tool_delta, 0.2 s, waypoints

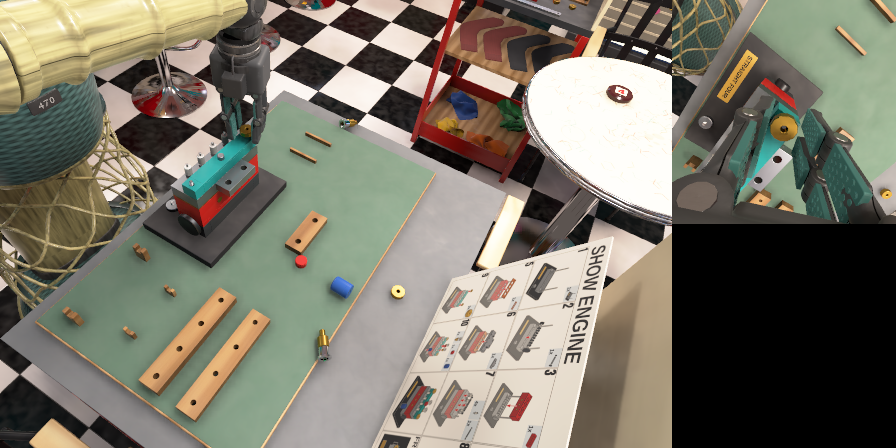R -105 541 609, 0 100 1, 99 0 -16, 30. Base. Camera 724, 8 80 60, 100 -10 0

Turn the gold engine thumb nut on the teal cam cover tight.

R501500501501499446500 B500500500
